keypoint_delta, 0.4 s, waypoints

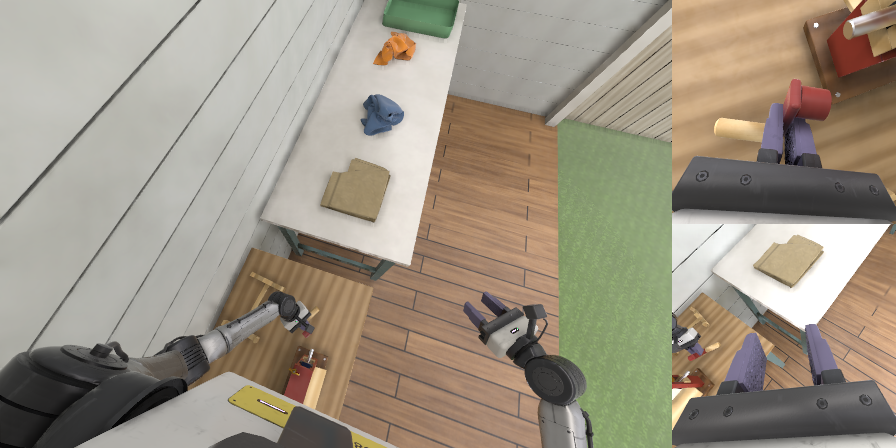R 343 611 28, -36 53 77, 91 0 42, 44. L -118 1007 -28, 40 82 -42, -73 1 -68, 7. Base. Camera 1102, 0 93 36, 100 0 0

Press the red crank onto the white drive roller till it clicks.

R500500500 L488530478585444507565445504 B500500500
